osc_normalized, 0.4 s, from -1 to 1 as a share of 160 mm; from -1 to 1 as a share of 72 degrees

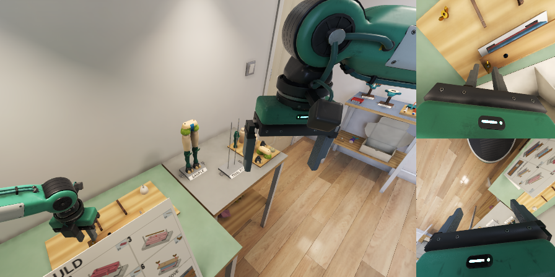R 400 -139 1247, 0 0 -100, 0 100 0, 110. L 483 381 864, 0 0 -100, 6 -100 0, 30. Base. Camera 143 -1 1480, 82 -2 -57, -3 -100 0

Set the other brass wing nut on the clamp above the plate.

[0.000, 0.000, 0.000, 0.000, 0.000, 0.000, -1.00, 0.115, 0.174, 0.000, -0.001, 0.002, 0.442, 0.51, 0.000, 0.000, 0.000]
